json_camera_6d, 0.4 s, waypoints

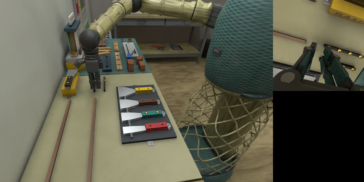R -214 -37 815, -4 81 58, -16 -58 80, 23. Base. Camera 523, 4 -81 -59
{"arm": {"position": [-0.214, -0.037, 0.815], "rotation": [-0.986, 0.063, -0.154, -0.162, -0.582, 0.797], "gripper": 0.023}, "base": [0.000, 0.000, 0.000]}

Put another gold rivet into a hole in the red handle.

{"arm": {"position": [-0.247, -0.043, 0.839], "rotation": [-0.987, 0.056, -0.153, -0.156, -0.591, 0.792], "gripper": 0.023}, "base": [0.000, 0.000, 0.000]}
